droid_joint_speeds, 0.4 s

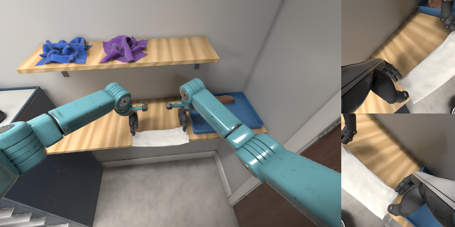R joints 49 5 -35 63 21 -86 28, 551 -117 55, -38 0 -92, 92 -1 -38, 40, tips 15 19 124, 21 74 125, 4 75 125. L joints 69 16 -79 61 55 -71 48, 553 104 56, -38 0 -93, -93 0 38, 40, tips 15 -19 124, 21 -74 125, 4 -74 126. Torso joints 377. Base. Camera 125 -9 612, 67 -8 -74, -12 -99 0

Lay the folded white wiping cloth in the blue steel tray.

[-0.47, 0.27, -0.10, 0.98, -0.41, 0.17, 0.33, 0.58, 0.000, 0.000, 0.000, 0.000, 0.000, 0.000, 0.000, 0.000, 0.000, -0.08, 0.40, -0.21, 1.00, -0.78, 0.08, 0.84, 0.58, 0.000, 0.000, 0.000, 0.000, 0.000, 0.000, 0.000, 0.000, 0.000, -0.001, 0.000, 0.000, 0.000]
